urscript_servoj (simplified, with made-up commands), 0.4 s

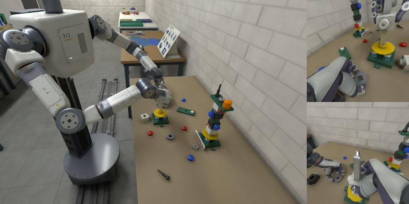R joints 44 12 -53 86 55 -58 31, 544 112 156, -28 48 -83, 86 50 0, 22, tips 15 21 124, 14 71 126, 6 45 63, -10 43 56, -22 42 51. L joints 23 56 -52 95 64 -29 24, 511 244 15, -7 -40 -91, -98 17 0, 26, tips 16 -16 125, 15 -70 126, 7 -44 74, -10 -40 65, -21 -40 59. Torso joints 718. Base. Camera 758 -593 669, -28 76 -59, 93 37 3
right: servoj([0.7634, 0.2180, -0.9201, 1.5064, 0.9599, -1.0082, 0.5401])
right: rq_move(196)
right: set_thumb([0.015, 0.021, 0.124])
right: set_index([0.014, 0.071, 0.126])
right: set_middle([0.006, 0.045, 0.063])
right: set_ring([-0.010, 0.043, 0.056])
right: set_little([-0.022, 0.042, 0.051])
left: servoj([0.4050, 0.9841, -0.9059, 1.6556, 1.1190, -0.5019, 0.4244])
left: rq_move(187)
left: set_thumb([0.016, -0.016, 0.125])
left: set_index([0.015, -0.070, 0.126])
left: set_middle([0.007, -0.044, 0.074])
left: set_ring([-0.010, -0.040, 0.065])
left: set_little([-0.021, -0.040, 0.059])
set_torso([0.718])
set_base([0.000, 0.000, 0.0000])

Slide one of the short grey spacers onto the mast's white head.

right: servoj([0.6988, 0.2022, -0.9411, 1.4076, 0.9569, -0.9017, 0.4457])
right: rq_move(236)
right: set_thumb([0.016, 0.043, 0.119])
right: set_index([0.018, 0.048, 0.119])
right: set_middle([0.006, 0.045, 0.062])
right: set_ring([-0.011, 0.043, 0.056])
right: set_little([-0.021, 0.041, 0.051])
left: servoj([0.4041, 0.9834, -0.9064, 1.6546, 1.1183, -0.5017, 0.4244])
left: rq_move(231)
left: set_thumb([0.016, -0.040, 0.119])
left: set_index([0.019, -0.048, 0.119])
left: set_middle([0.007, -0.044, 0.068])
left: set_ring([-0.010, -0.041, 0.061])
left: set_little([-0.020, -0.041, 0.055])
